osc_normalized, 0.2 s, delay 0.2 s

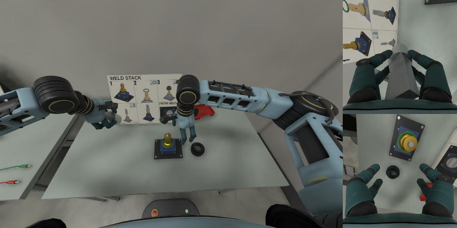R 397 -63 183, 1 0 -100, 96 29 1, 80, tips 19 -48 131, 19 48 131, -19 48 131, -19 -48 131. L 451 241 233, 44 -6 -90, -90 -5 -43, 29, tips 19 23 131, 19 -22 131, -19 -22 131, -19 23 131. Base. Camera 132 -3 606, 66 -3 -75, -5 -100 0

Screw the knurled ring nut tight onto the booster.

[-0.009, -0.149, -0.030, -0.001, 0.001, 0.589, -0.44, 0.000, 0.000, 0.000, 0.000, 0.000, 0.000, 0.000, 0.000, 0.000, 0.000, 0.000, 0.000, 0.000, 0.000, 0.000, 0.000, 0.000, 0.000, 0.75, 0.000, 0.000, 0.000, 0.000, 0.000, 0.000, 0.000, 0.000, 0.000, 0.000, 0.000, 0.000, 0.000, 0.000, 0.000]
